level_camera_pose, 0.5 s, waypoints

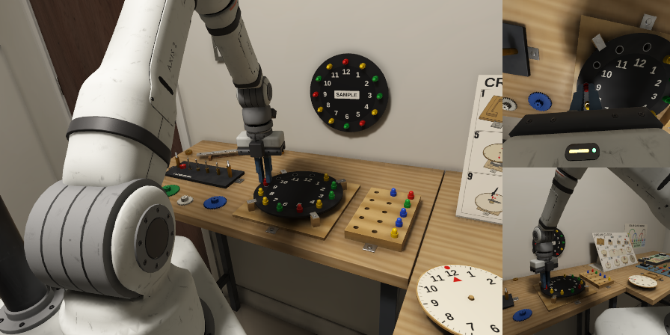R -19 420 814, 0 100 0, 95 0 -31, 9. Base. Camera 475, -6 43 90, 99 13 0
R495605454500600500595500469009 B500500500

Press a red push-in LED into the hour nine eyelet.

R495610453500600500595500469000
